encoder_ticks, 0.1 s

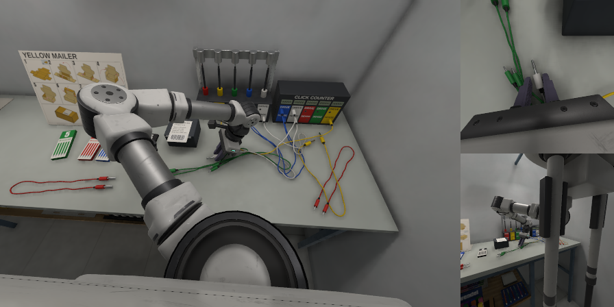R joints -51 104 111 117 92 94 12, 642 81 16, -12 48 -87, 97 24 0, 23. Torso joints 603. Base. Head 4 54. Camera 243 5 584, 59 4 -81, 6 -100 0
1472,3231,3307,3380,3100,3121,2181,23,603,0,0,2048,2089,2663

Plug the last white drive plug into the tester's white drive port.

1472,3231,3308,3380,3100,3121,2181,0,603,0,0,2048,2087,2662
